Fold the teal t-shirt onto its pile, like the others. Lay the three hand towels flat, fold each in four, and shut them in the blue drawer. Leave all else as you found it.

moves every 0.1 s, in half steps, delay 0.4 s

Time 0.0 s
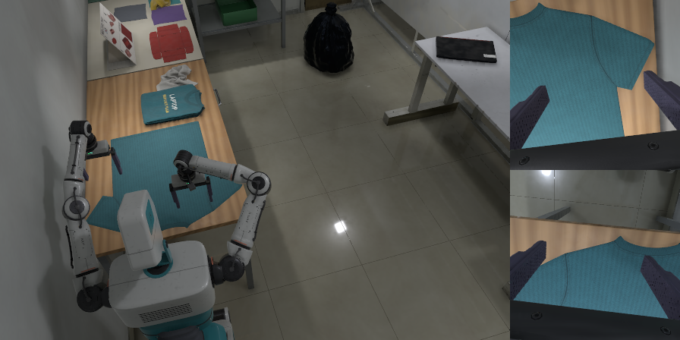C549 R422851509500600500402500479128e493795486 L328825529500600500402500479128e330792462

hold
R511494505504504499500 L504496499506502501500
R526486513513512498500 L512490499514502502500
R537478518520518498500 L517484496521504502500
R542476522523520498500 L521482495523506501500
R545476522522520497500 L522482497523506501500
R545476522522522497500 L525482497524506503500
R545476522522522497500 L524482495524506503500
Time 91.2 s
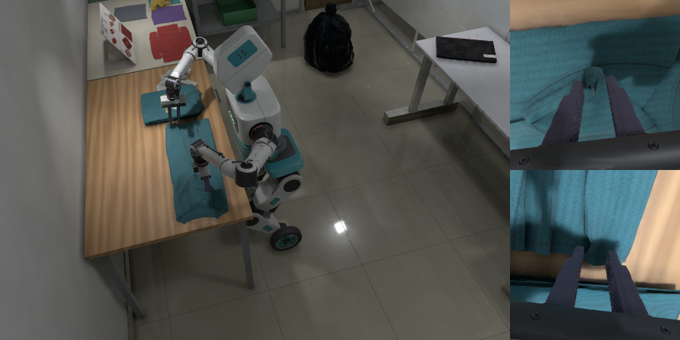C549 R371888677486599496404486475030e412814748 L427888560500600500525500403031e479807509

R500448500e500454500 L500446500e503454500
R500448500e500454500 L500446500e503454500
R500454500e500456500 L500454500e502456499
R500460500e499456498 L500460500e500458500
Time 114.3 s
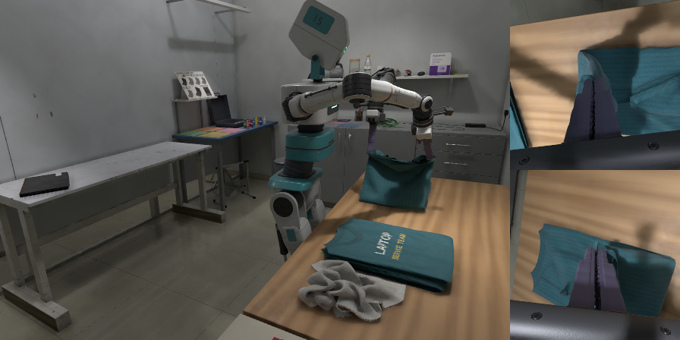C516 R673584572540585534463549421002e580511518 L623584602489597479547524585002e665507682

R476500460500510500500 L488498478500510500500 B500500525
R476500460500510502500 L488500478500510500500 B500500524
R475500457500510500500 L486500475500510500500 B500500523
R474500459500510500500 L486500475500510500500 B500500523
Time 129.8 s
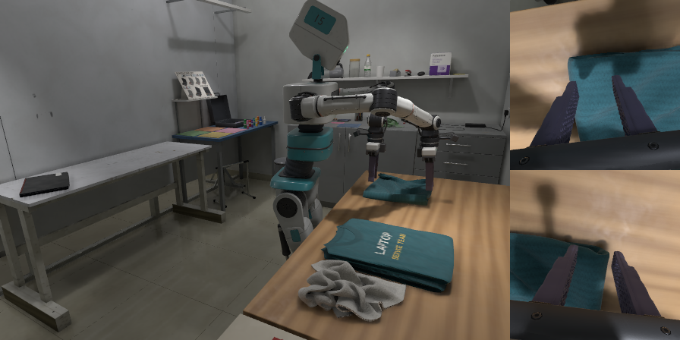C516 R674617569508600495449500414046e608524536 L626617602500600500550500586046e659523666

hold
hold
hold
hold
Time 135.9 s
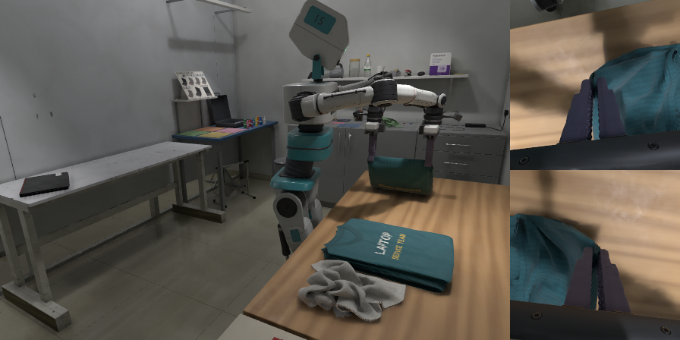C516 R676594579503600504446505416008e609517539 L627594609500600500554500584008e659512674

R505448507507506497500 L511450518
R503452505507506497500 L511452518500506500500
R500454502505510497500 L511452518500512502500
R496454497502516498500 L513454518500516502500
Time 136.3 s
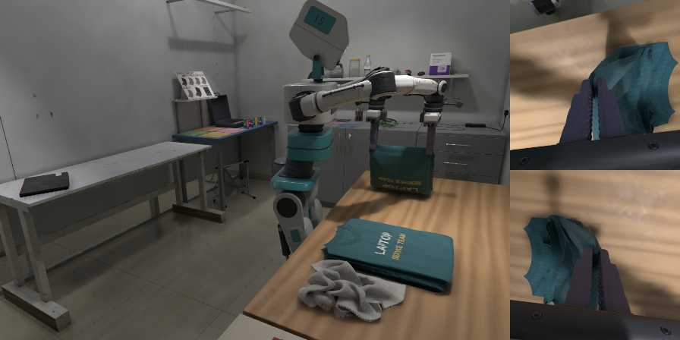C516 R677581581506599508444510418008e607511539 L630582613500600501557500582008e659506681

R493454495500520498500 L515456519498518502500
R491456494500520498500 L515458521497520504500
R487458494500520498500 L517458519499520504500
R485458491502520500500 L517458519499520504500
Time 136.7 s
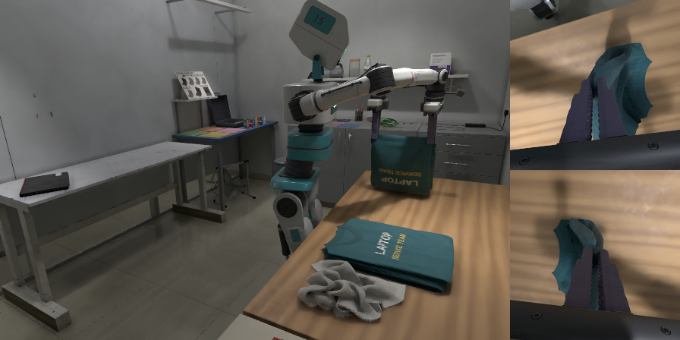C516 R677571582509599511438514423008e605506538 L632571617499600500562501578008e658502687

R484460489502520500500 L517460519498520502500
R482462489500520500500 L515462519498520502500
R479464490500518498500 L515466517498520502500
R479466490502518498500 L514468514497520504500e495494517
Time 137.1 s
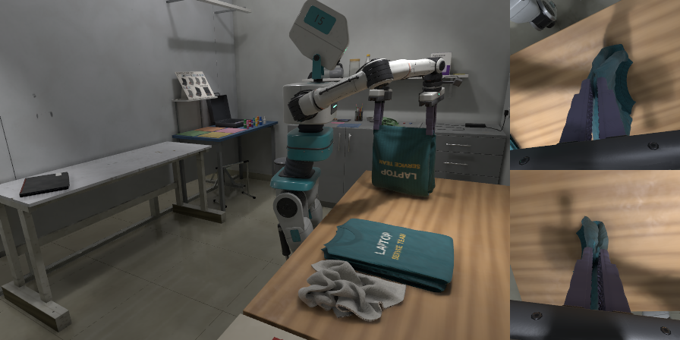C516 R675561581512599510427516433008e602501537 L636561622496600499573504568008e658501694

R479470490502520500500 L512470514499520504500
R479474492500520500500 L508472513500520502500
R477476494500522500500 L508476512500522498500
R475478494500524500500 L508478512501524494500
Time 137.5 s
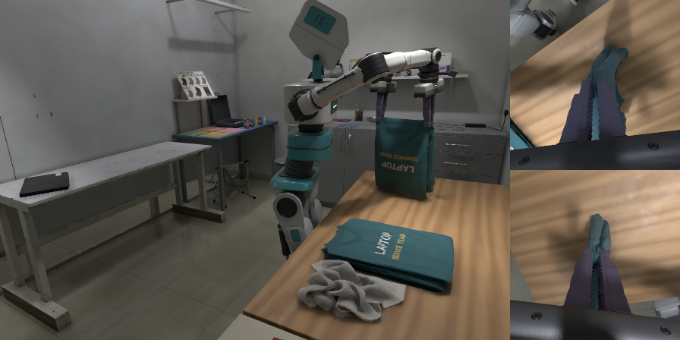C516 R671553578514599509419517444008e597496535 L639553626494600497583507556008e657501699

R472478495500524502500 L506478511499524492500
R470478499500524502500 L504480511499524492500
R465478502500524502500 L504480511501524494500e491482507
R461480502500524502500 L504480513501524494500e484472510
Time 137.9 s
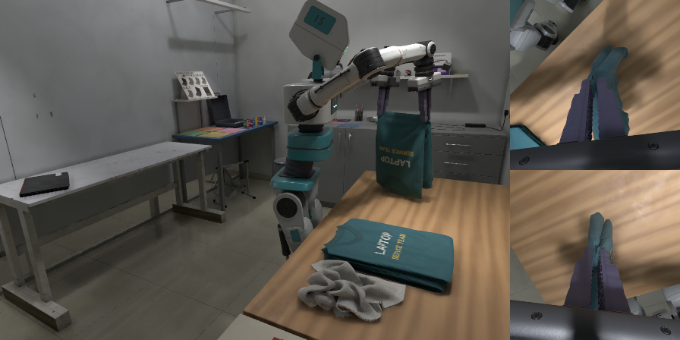C516 R665547577516598507410518461008e592491532 L642547629494600498592507540008e656500702

R459480503502524502500 L504480511501524492500e486476512
R459480505502524502500 L502480512501526492500e486478510
R454482507500524502500 L500482510501526494500e486478512
R452484508500526502500 L500482510501524494500e488482512
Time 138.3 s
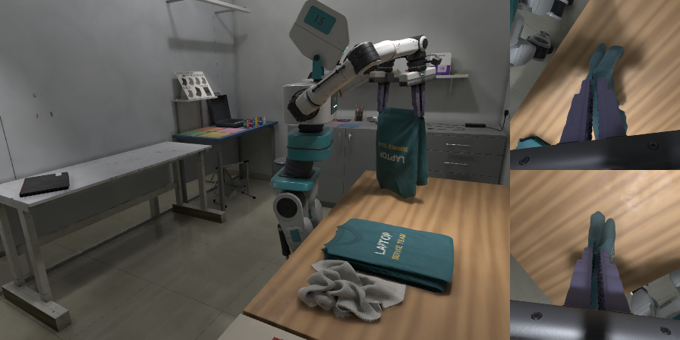C516 R659542577516599504404516476008e588488531 L643543631498600499597502524008e655498702

R450484510500526502500 L500484510501524492500
R445486511500524502500 L498486510499524492500e490488512
R445486511500524502500 L496488510499524494500e485482516
R443488513502524502500 L496488510501524494500e487486514
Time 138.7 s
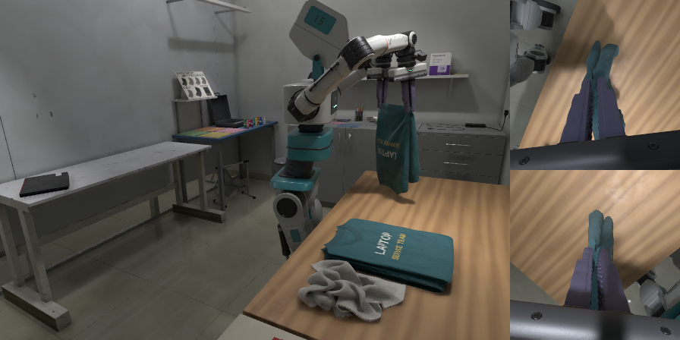C516 R649538578516599501401516494008e582484530 L643539633503600499600497505008e652493705

R441490514500524502500e461478502 L494490509501526494500
R439492514500524502500 L492490509501526494500
R437492516500524502500 L492492509501524492500
R441494514502522502500 L493496507501522494500
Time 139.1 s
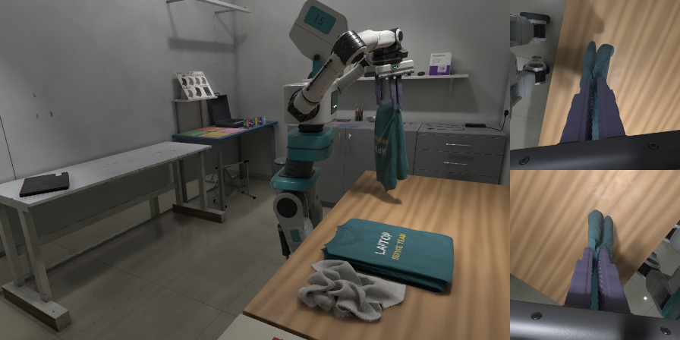C516 R637535580515599498402515513008e575480529 L643536635508600498599492487007e650489708

R464498508502514502500 L495498503501514496500
R488500502
hold
R502500500500500500500
